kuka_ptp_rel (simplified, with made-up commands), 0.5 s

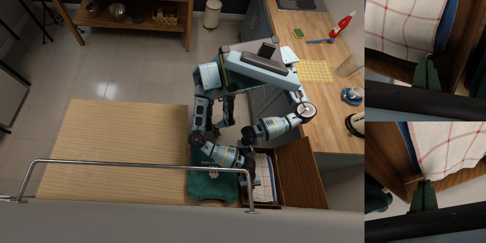R joints 88 26 -68 82 35 -66 -111, 697 -144 61, 65 7 -76, 16 96 22, 2. L joints 118 -4 -109 92 74 -81 81, 464 -60 43, 32 14 -94, -27 -94 -23, 2. Torso joints 421. Base. Camera 609 -578 1131, -39 14 -91, 27 96 4

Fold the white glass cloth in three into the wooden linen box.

R: GRIP(19.8)
L: PTP_REL {A1 -0.11, A2 0.30, A3 0.22, A4 0.00, A5 0.23, A6 0.21, A7 -0.34}
L: GRIP(17.7)
